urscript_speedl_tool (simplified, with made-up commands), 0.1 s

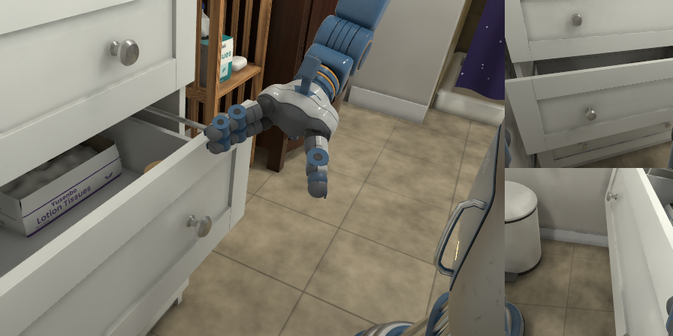R 48 291 468, -46 43 -78, -88 -12 46, 115, tips 0 -72 116, 15 70 117, -15 70 117. L -33 241 -47, -73 7 68, 68 -3 73, 115, tips 0 72 116, 15 -71 117, -15 -71 117. Camera 536, 5 55 83, 100 -10 0

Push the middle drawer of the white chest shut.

right: speedl(in_tool([0.025, -0.037, 0.183, 0.11, -0.70, 0.05]), a=5)
right: rq_move(0)
right: set_thumb([0.000, 0.000, 0.000])
right: set_index([0.000, 0.000, 0.000])
right: set_middle([0.000, 0.000, 0.000])
left: speedl(in_tool([0.000, 0.000, 0.000, 0.00, 0.00, 0.00]), a=5)
left: rq_move(0)
left: set_thumb([0.000, 0.000, 0.000])
left: set_index([0.000, 0.000, 0.000])
left: set_middle([0.000, 0.000, 0.000])
